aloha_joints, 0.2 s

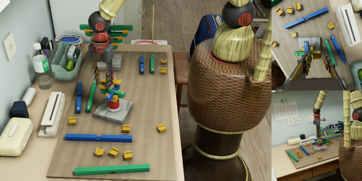R joints -8 18 36 88 0 37 -59, 594 76 174, 1 0 -100, 92 -40 1, 41. Torso joints 265. Camera 493 1158 955, -3 -79 -61, -100 4 0
[-0.133, 0.318, 0.623, 1.541, 0.000, 0.647, -1.026, 0.31, 0.265]

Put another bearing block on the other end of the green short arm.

[-0.156, 0.273, 0.609, 1.566, -0.002, 0.683, -1.019, 0.31, 0.265]
